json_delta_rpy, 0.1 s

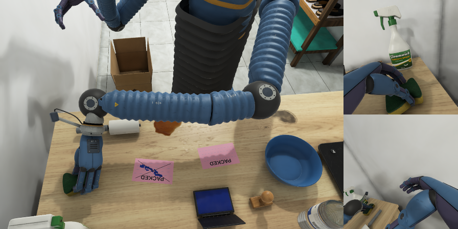R 634 -207 225, 55 76 -35, 82 -57 4, 116, tips 15 -27 139, 23 111 142, 6 111 142, -11 111 137. L 1002 131 31, 54 -12 -84, -44 -88 -16, 42, tips 16 -13 144, 23 -68 141, 6 -70 142, -11 -70 138. Camera 1007 474 703, -45 -33 -83, -62 78 2

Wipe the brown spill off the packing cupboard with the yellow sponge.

{"left": {"grip": 0.21}}
